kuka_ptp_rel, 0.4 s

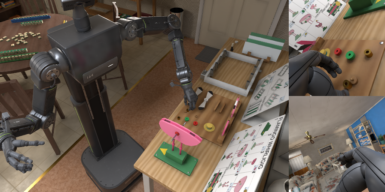R joints -15 15 66 131 -86 67 -155, 345 -409 385, 67 70 -24, 73 -58 35, 81, tips 13 -10 103, 18 89 104, 3 90 105, -11 90 102, -24 88 86. L joints 9 80 -54 108 31 -19 43, 390 366 40, 0 -1 -100, -96 29 0, 33, tips 13 -16 104, 20 -62 106, 5 -62 105, -8 -34 55, -18 -33 50. Torso joints 826. Base. Camera 868 -386 981, -54 47 -70, 69 73 -4

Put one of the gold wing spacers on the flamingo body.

L: PTP_REL {A1 0.05, A2 -4.16, A3 -0.98, A4 -4.41, A5 -0.89, A6 0.56, A7 -1.72}
L: GRIP(16.4)
L: SET_thumb({thumb_x 0.2, thumb_y -5.8, thumb_z -0.3})
L: SET_index({index_x 0.4, index_y 4.8, index_z 0.3})
L: SET_middle({middle_x 0.0, middle_y 2.8, middle_z -0.2})
L: SET_ring({ring_x 0.0, ring_y -0.9, ring_z 0.8})
L: SET_little({little_x -0.2, little_y 0.0, little_z 0.9})
